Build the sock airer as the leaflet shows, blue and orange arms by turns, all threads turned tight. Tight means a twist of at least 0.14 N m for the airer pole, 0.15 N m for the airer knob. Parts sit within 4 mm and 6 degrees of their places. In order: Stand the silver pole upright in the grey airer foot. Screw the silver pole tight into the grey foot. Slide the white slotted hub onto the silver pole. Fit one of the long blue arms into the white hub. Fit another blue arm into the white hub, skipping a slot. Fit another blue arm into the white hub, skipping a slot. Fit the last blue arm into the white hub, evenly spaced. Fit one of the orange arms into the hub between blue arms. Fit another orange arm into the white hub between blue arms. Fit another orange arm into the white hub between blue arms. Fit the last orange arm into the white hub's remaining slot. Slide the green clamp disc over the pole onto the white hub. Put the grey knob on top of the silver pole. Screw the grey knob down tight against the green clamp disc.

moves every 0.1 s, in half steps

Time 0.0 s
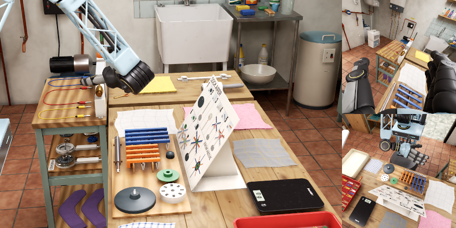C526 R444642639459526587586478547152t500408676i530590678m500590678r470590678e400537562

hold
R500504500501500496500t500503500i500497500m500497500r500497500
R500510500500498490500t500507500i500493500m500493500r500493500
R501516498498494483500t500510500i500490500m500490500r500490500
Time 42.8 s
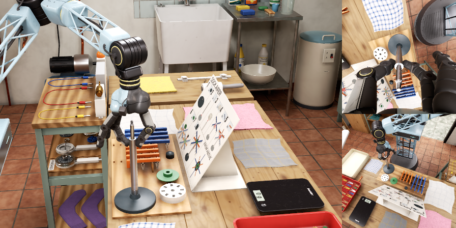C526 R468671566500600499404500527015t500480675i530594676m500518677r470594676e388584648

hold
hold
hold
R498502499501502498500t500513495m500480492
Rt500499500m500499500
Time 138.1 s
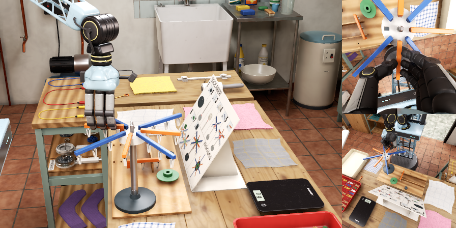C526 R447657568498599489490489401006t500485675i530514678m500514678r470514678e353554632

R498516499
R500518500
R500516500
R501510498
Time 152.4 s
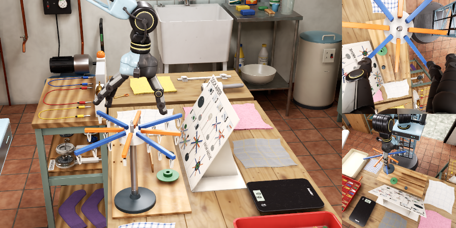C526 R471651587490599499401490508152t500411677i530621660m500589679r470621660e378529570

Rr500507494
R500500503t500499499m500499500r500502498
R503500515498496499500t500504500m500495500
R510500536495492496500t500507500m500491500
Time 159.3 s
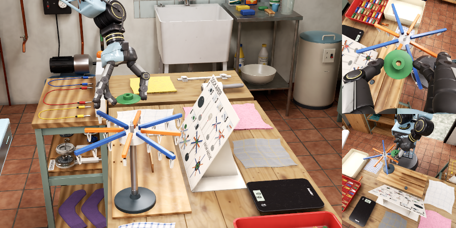C526 R463646590522580444406501465074t500449676i530606672m500546678r470595676e366529583

R491498434
R494500465
R498500486
hold
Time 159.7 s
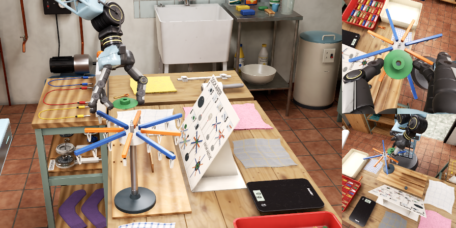C526 R462646584520580444406500466074t500448676i530606672m500546678r470595676e364527577

hold
hold
R502498491
R506500479497502500500
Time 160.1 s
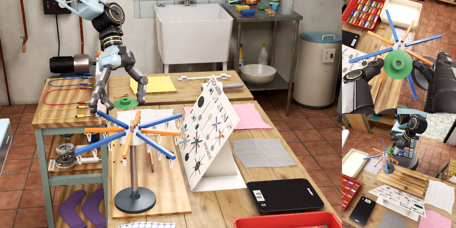C526 R463646583520580443406500466074t500448676i530606672m500546678r470595676e364527577

R514500463
R518500451500502500500
R520500442e500498490
R520500439500502500500
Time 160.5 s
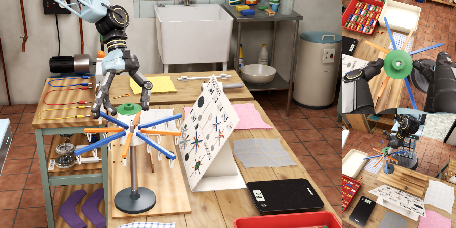C526 R466646572519580443405499468074t500448676i530606672m500546678r470595676e365527576

R516506457
R511510470
R504514485
R501514496
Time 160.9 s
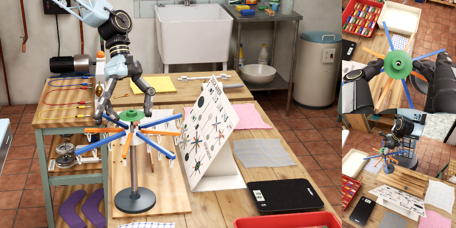C526 R468649566519580442405499468074t500448676i530606672m500546678r470595676e367527576

R500510500
R500506500
hold
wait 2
R499502502
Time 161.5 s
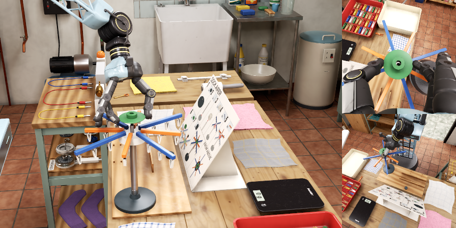C526 R468650566519580442405499468074t500448676i530606672m500546678r470595676e367527576

R497504500
R498508499
R498510499
R500516500
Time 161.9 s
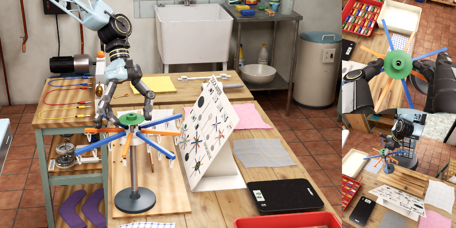C526 R468651566519580442405499468074t500448676i530606672m500546678r470595676e368528577

R500522500
R500526500
R500526500
R500518500
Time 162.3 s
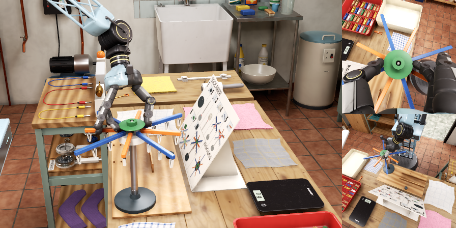C526 R468657566519580442405499468074t500448676i530606672m500546678r470595676e370529580

R500510500
R500504500
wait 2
Rt500504500i500501499m500494499
R500502500t500501500i500501500m500499500
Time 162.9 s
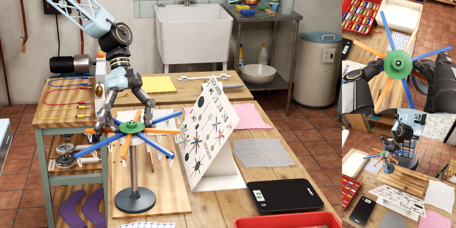C526 R468658566518580442405499468075t500448676i530604673m500546678r470595676e371529581

Rt500499500m500501500
Ri500502499
Rt500499500m500501500
R500498500t500498500i500499501
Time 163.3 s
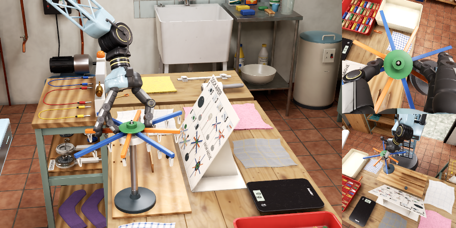C526 R468658566518580442405499468078t500447676i530606671m500548678r470595676e371529581

R500488500t500494500i500501500m500505500r500502499
R502472501501500498500t500490500i500509493m500511500r500516492
R504446511504506495500t500489499i500509494m500512500r500517490
R510426526507518488500t500494500i500512492r500516490
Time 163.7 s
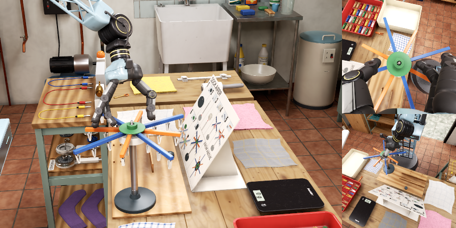C526 R469650568519580443404502471097t500438676i530613666m500558678r470609669e368528577

R524430557515542474500t500498500i500512491m500504500r500514490
R536444584523562462500r500512491
R539456592525572459500r500510492e513514548
R536462584525576459500i500505496
